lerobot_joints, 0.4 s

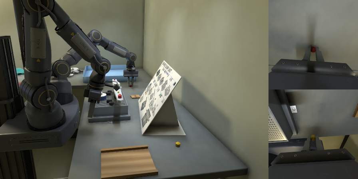R joints -42 13 -31 132 -12 55 21, 254 -174 84, -24 0 -97, 1 -100 0, 17. L joints 33 46 9 64 -27 63 -106, 533 487 15, -1 0 -100, -100 0 1, 17. Torso joints 495. Base. Camera 309 -995 451, 16 94 -30, 99 -17 1
{"right_j1.pos": -41.8, "right_j2.pos": 13.2, "right_j3.pos": -31.1, "right_j4.pos": 132.2, "right_j5.pos": -12.3, "right_j6.pos": 54.6, "right_j7.pos": 20.7, "right_grip.pos": 15, "left_j1.pos": 33.0, "left_j2.pos": 46.4, "left_j3.pos": 8.7, "left_j4.pos": 63.7, "left_j5.pos": -27.4, "left_j6.pos": 63.3, "left_j7.pos": -106.2, "left_grip.pos": 15, "t1.pos": 495.4, "forward.pos": 0.0, "left.pos": 0.0, "turn_left.pos": 0.0}

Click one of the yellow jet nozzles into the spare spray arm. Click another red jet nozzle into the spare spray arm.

{"right_j1.pos": -52.4, "right_j2.pos": 20.9, "right_j3.pos": -21.2, "right_j4.pos": 118.6, "right_j5.pos": -2.1, "right_j6.pos": 64.4, "right_j7.pos": 34.1, "right_grip.pos": 0, "left_j1.pos": 32.9, "left_j2.pos": 46.4, "left_j3.pos": 8.7, "left_j4.pos": 63.7, "left_j5.pos": -27.4, "left_j6.pos": 63.3, "left_j7.pos": -106.2, "left_grip.pos": 0, "t1.pos": 495.4, "forward.pos": -0.1, "left.pos": -0.1, "turn_left.pos": 0.0}
